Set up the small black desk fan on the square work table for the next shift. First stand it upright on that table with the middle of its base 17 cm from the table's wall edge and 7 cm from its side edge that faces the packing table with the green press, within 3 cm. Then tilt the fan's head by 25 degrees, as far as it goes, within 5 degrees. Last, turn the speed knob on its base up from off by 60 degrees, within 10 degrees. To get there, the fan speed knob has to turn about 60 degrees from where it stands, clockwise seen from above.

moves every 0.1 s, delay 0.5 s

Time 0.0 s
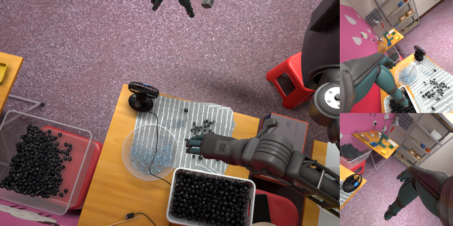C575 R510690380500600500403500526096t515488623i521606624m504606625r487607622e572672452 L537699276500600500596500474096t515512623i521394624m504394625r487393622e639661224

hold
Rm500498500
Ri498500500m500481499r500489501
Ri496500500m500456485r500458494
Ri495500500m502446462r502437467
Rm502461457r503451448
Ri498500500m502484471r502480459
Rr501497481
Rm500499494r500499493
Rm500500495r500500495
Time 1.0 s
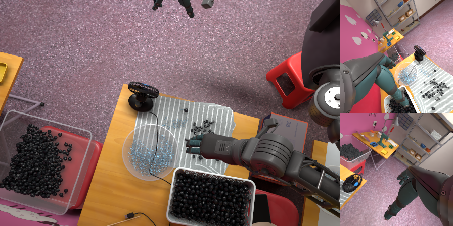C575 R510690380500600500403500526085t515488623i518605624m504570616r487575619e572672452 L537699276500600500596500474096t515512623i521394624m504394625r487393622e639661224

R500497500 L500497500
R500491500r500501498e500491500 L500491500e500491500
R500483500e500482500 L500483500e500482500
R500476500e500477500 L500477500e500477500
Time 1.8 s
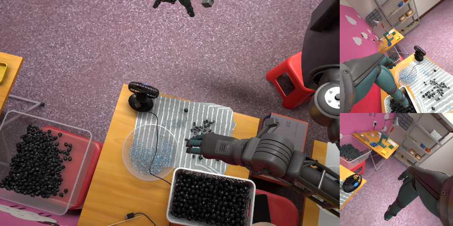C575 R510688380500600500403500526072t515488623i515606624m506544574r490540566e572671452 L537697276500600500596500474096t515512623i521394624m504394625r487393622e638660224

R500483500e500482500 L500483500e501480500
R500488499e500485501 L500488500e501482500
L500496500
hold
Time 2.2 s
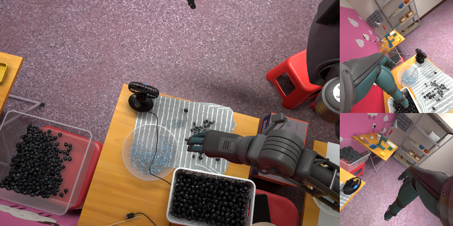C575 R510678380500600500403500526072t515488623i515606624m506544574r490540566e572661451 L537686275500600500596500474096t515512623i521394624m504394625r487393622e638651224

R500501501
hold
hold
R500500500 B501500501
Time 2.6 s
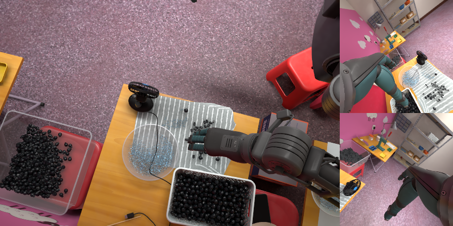C575 R510671380500600500403500526072t515488623i515606624m506544574r490540566e572653452 L537680275500600500596500474096t515512623i521394624m504394625r487393622e639642224

L500500500 B503500506
B507500514
B512500522
B516500529
B520499536
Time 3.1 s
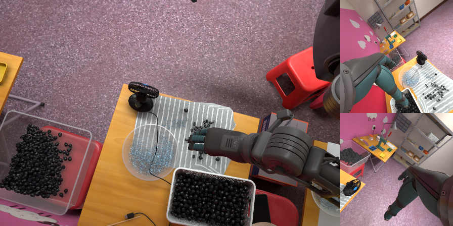C575 R510671380500600500403500526072t515488623i515606624m506544574r490540566e572653452 L537680275500600500596500474096t515512623i521394624m504394625r487393622e639642224

B525498544
B529497550
B533496556
B537494562
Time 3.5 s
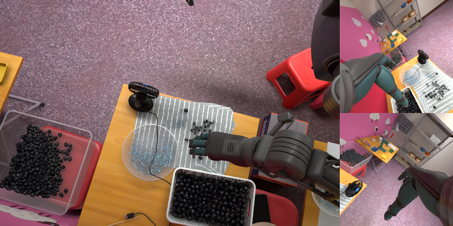C575 R507671376500600500403500522072t515488623i515606624m506544574r490540566e566653450 L538680272500600500597500477096t515512623i521394624m504394625r487393622e641642225

B541491567
B544488571
B547485575
B549482579
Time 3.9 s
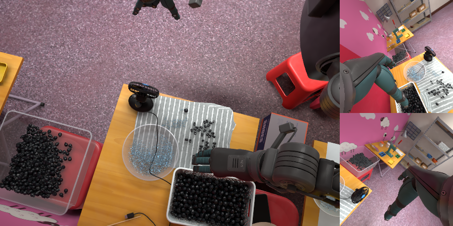C575 R495671362500600500400500510072t515488623i515606624m506544574r490540566e545653443 L540680263500600500599500490096t515512623i521394624m504394625r487393622e648642229

B550478581
B549474583
B548470584
B547467584
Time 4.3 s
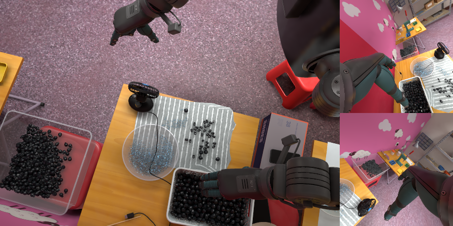C575 R479671338500600500401500487072t515488623i515606624m506544574r490540566e505653425 L544680251500600500599500512096t515512623i521394624m504394625r487393622e658642245

B545465584
B542463583
B538461581
B534460579
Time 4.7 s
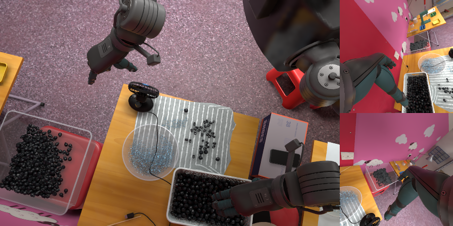C575 R467671313500600500407500463072t515488623i515606624m506544574r490540566e470653405 L551680245500600500593500536096t515512623i521394624m504394625r487393622e664642268

B530461576
B525462572
B521464567
B518467562
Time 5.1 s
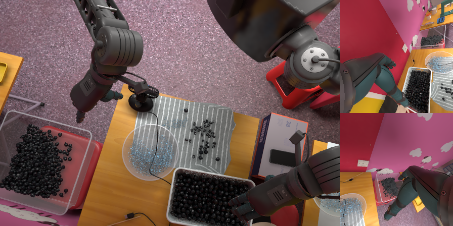C575 R461671291500600500419500441072t515488623i515606624m506544574r490540566e442653382 L560680247500600500581500558096t515512623i521394624m504394625r487393622e664642298

B514469556
B511472551
B509476544
B506481537
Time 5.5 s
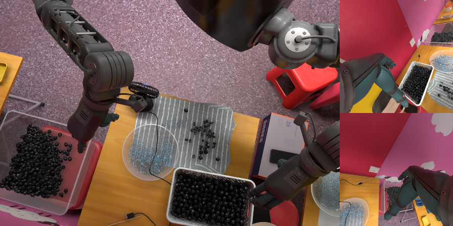C575 R463671277500600500434500425072t515488623i515606624m506544574r490540566e425653362 L569680256500600500566500575096t515512623i521394624m504394625r487393622e660642328

B504485530
B503488523
B502492515
B501496507
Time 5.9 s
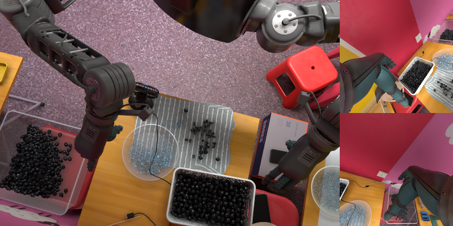C575 R468671270500600500446500416072t515488623i515606624m506544574r490540566e419653351 L576680265500600500554500584096t515512623i521394624m504394625r487393622e656642346

hold
hold
hold
hold
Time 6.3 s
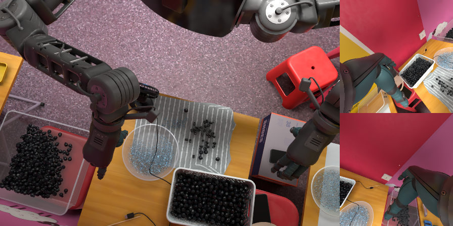C575 R472671267500600500454500411072t515488623i515606624m506544574r490540566e415653343 L580680272500600500546500589096t515512623i521394624m504394625r487393622e652642360

R491510501499500497500t500502501i500498501 L488506499503500501500t500498501i500502501m500502500r500502500
R483522503497499494500t500505501i500496501 L475512498507500503500t500489501i500512501m500512500r500512500
R473533504496499491500t500505501i500495501 L463517497510499504500m500512500r500512500
R469539504495499488500t500507501i500495501 L456520497512499505500t500494500i500504500m500510500r500510500
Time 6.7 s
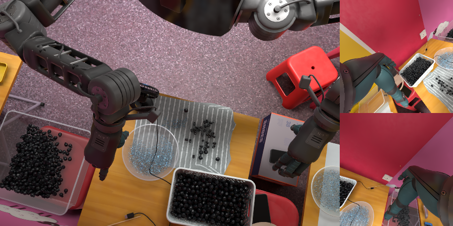C575 R473671266500600500455500411072t515488623i515606624m506544574r490540566e415653342 L581680273500600500545500589096t515512623i521394624m504394625r487393622e651642362

R466542504495498487500 L453522498513499505500t500495500i500503500
R466543505495498487500i500502499e470533543 L453522500513499504500t500489501i500506501m500503500
R466543505495499488500e474529545 L453521503511499502500t500497500i500503500m500501500
R467543505494499488500e479528545 L452521506510499501500t500501500
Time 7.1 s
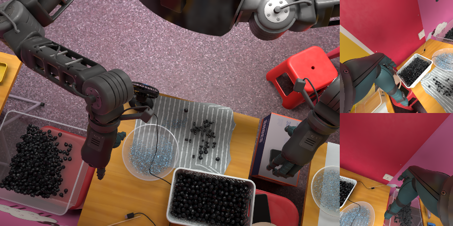C575 R468677267506600497456500410066t515490624i515600625m506544574r490540566e407661348 L574683272497600507545495589087t515505624i521403626m504402625r487401622e651641350

R467543505494498487500t500501499e483525545 L452520509510499500500
R466543505495498487500t500503500i500509498 L452519512509500499500
R466543505495499488500t500504500 L453518515508500497500
R466544504494499488500t500504500 L453518517507499496500e456535455
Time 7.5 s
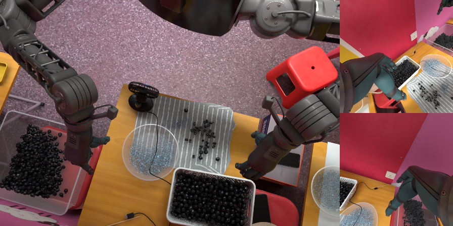C575 R454695268524596490458501409056t515497626i516593627m506544574r490540566e394676365 L554692272491596525544481588071t515495625i521409626m504408625r488408622e647649324

R467543504494499487500t500504500 L454517519506499496500
R467543505495499487500t500504500 L455516522504499496500
R467544505495498488500t500503500 L457516526503500495500
R467544504494498488500t499503500 L458515528502500494500
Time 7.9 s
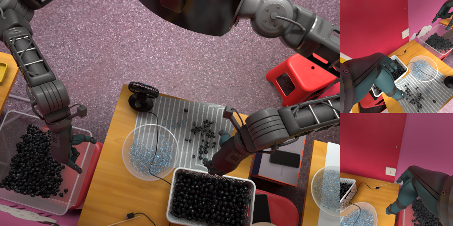C575 R441714270542589484461502408056t515499625i516597626m506544574r490540566e388686383 L534700277491592539543469585074t515498625i521408626m504408625r488408622e633666300

R466543504494499488500t499503500 L459515530500499494500
R467543504494499488500t500503500 L460515532499499495500
R468543504494499488500t500503500 L463514534498499495500
R470542503495499488500t500503500 L465514536497499495500e444506492
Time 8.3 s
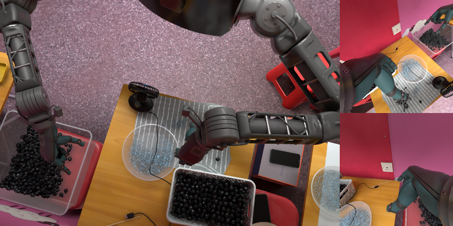C575 R427732271558578479463502407053t516504625i516601625m506544574r490540566e388692394 L514707286496589546539459582075t515498625i521408626m504408625r488408622e612678285

R476534503496499491500t500503500 L466513538495499496500e445492492
R483524502497499494500 L468512540494499497500e446478492
R491512501498500497500t500502500 L470514540493499497500e443472496
Rt500502500 L473518540493499497500e443477502
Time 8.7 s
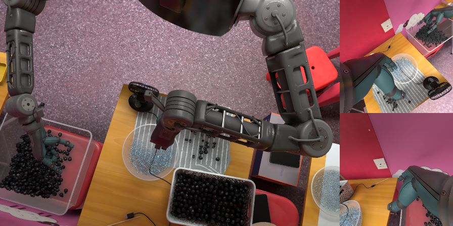C575 R414748273570566475465501406050t515507625i516601625m506544574r490540566e391699396 L499713297502588547535456582075t515498625i521408626m504408625r488408622e593684279

Rt500502500 L480525538494499498500e452488507
Rt500502500 L487532533496499499500e464502510
Rt500502500 L495531521
L500524512499500500500
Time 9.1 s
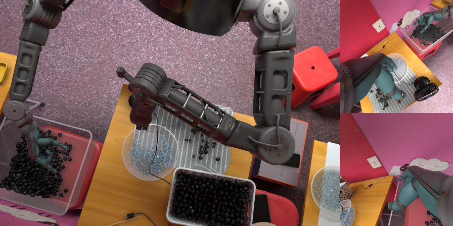C575 R404762274580554472467500406047t515510625i516601625m506544574r490540566e400711391 L484719313507591541531459586075t515498625i521408626m504408625r488408622e569681275

Rt500497500 L502513504
Rt501507499i500490502m500500499r500500499 L501504501
Rt500502500i499497500m501500500r500500501
Rt500502500i500500499m500500501r500500501 L500500500
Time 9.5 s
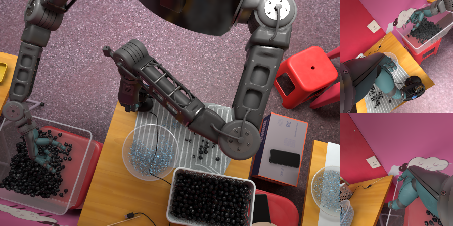C575 R403763274580553472467500406045t515513625i516601625m506544574r490540566e401711391 L475731330511594533528465589075t515498625i521408626m504408625r488408622e547678278

Rt500501500m500500501
hold
Rt500502500
Rt500502500
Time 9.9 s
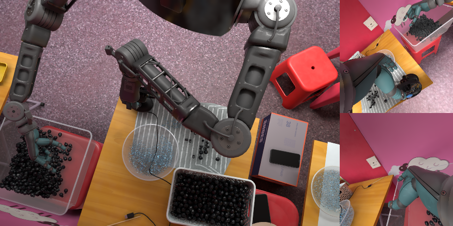C575 R404763274580553472467500406038t515516624i516594627m506544574r490540565e401711391 L475736332510594532528466590075t515498625i521408626m504408625r488408622e546679279

Ri500509498
Rt499502500
hold
Rt500502500
Rt500502500
Rt501511498i500486503m500500498r500500498
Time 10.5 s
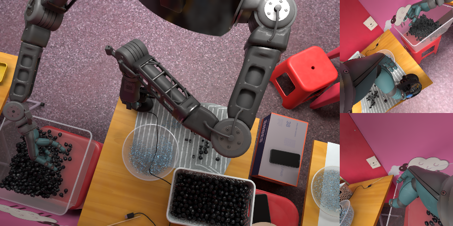C575 R404763274580553472467500406036t516518624i516595627m506544575r490540566e401711391 L475736332510594533528466590075t515498625i521408626m504408625r488408622e546679279

Rt500501500i499497500m500500499r500500499
Rt500499500i500500499
Rt500498501i500505498m500500501r500500501
Rt500499500i500504498
Rt500501500i500504498
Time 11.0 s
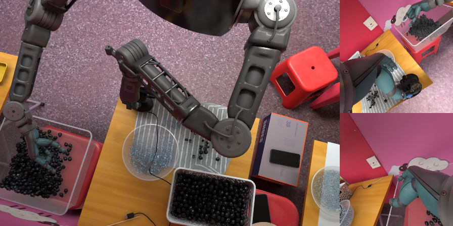C575 R404763274580553472467500406036t515521624i516600625m506544575r490540566e401711391 L475736331510594533528466590075t515498625i521408626m504408625r488408622e546679279

Rt500502500i500505498
Ri500509498
Rt500502500
Rt500502500
hold
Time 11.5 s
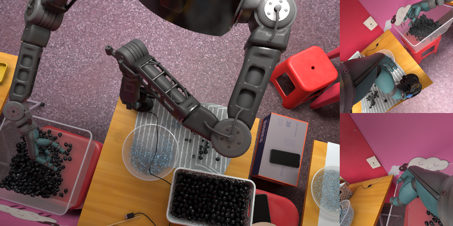C575 R404763274580553472467500406030t515523624i515593627m506544574r490540566e401711391 L475736331510594533528466590075t515498625i521408626m504408625r488408622e546679279

Rt500502500
hold
hold
hold
Rt500505498i500491502m500500499r500500499
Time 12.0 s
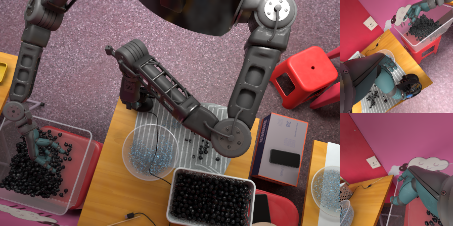C575 R404763274580553472467500406031t515526624i515601625m506544574r490540566e401711391 L475736331510594533528466590075t515498625i521408626m504408625r488408622e546679279

Rt502520493i501474503m500500497r500500497
Rt504532486i502459500
Rt499493503i499505498m500500501r500500501
Rt498484507i499516497
Rt498483507i499506497
Rt499498502i500503499m500500501
Rt500504501i500496500
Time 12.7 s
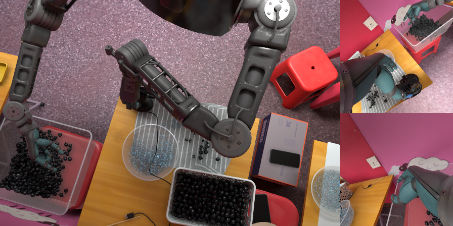C575 R404763274580553472467500406007t516540620i516582628m506544572r490540564e401711391 L475736332510594533528466590075t515498625i521408626m504408625r488408622e546679279

Rt500505500i500495500
Ri500497500
Ri500496500
Ri500495500
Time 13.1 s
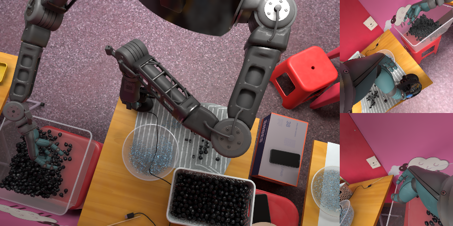C575 R404763274580553472467500406017t515533624i515586626m506544574r490540566e401711391 L475736331510594533528466590075t515498625i521408626m504408625r488408622e546679279

hold
Ri500494500
Ri500494500
Ri500494500
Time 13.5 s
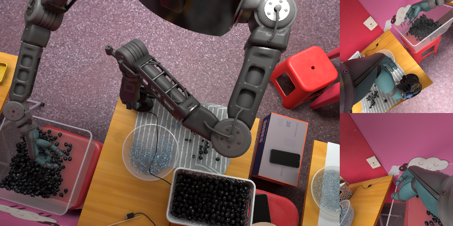C575 R404763274580553472467500406010t515537625i515580626m506544574r490540566e401711391 L475736331510594533528466590075t515498625i521408626m504408625r488408622e546679279

Ri500494500
Ri500494500
Ri500494500
Ri500494500
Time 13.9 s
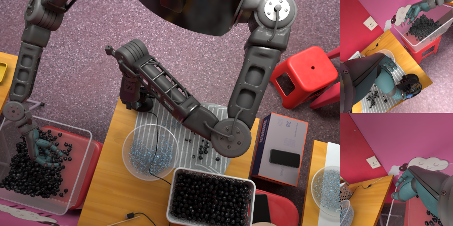C575 R404763274580553472467500406007t515537624i515575626m506544574r490540566e401711391 L475736332510594533528466590075t515498625i521408626m504408625r488408622e546679279

Ri500494500
Ri501493500
Rt500506498i501493498 L500501501t500496500i500504500m500505500r500505500
Rt502520492i504480492m500500497r500500498 L503507504500501500500
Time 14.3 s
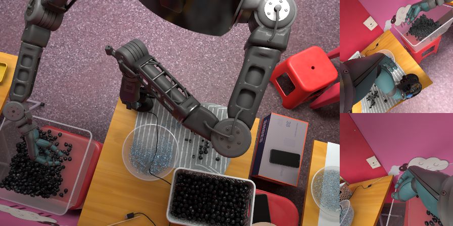C575 R404763274580553472467500406003t515537624i515567626m506544574r490540566e401711391 L475736332510594533528466590075t515498625i521408626m504408625r488408622e546679279

Rt500499500i500499500m499500500r500500501 L507514507500502500500t500496500i500504500m500505500r500505500
Rm500500501r500500501 L508519509500502500500t500496500i500504500m500504500r500505500
L507520510500502500500t500496500i500504500
L505520509500502500500t500501500i500499500m500501500r500502500
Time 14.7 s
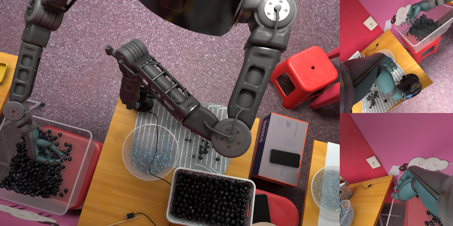C575 R404763274580553472467500406000t515538624i516560626m506544574r490540566e401711391 L475736332510594533528466590075t515498625i521408626m504408625r488408622e546679279

L503519507t500491500i500505500m500504500
L502517506t500498500i500502500m500501500
L502514505t500489499i500507499m500504499
L501508502t500502500i500499500m500499500
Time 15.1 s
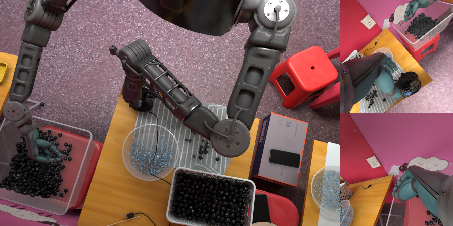C575 R404763274580553472467500406000t515540623i517555625m506543574r490540566e401711391 L478741334511594532530466589064t515493625i521413626m504415625r488414622e547682279

hold
hold
L500500500m500499500
Lt500496500i500505500m500505500r500505500
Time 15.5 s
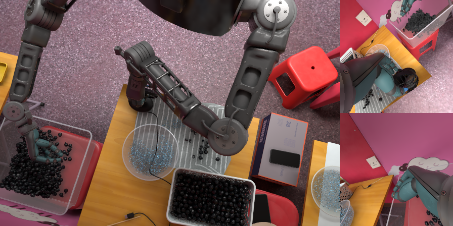C575 R404763274580553472467500406000t515538624i516556625m506544574r490540566e401711391 L479749338512594532532466588055t515487625i521418626m504418625r488416622e546687281

hold
Li500505500m500505500r500505500
Lt500496500i500505500m500505500r500505500
Lt500496500i500506500m500505500r500505500
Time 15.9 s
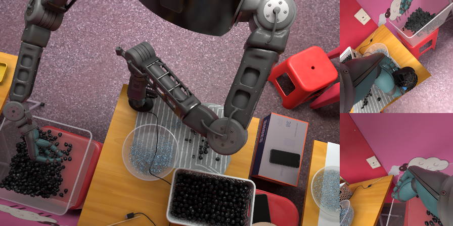C575 R404763274580553472467500406000t515538624i516556625m506544574r490540566e401711391 L480751338512594532532466588057t515489625i521417626m504417625r488416622e546688281

Lt500496500i500506500m500505500r500505500
Lt500496500i500506500m500506500r500505500
Lt500494499i500504499m500502499r500506500
Lt501480495i500510497m500504498
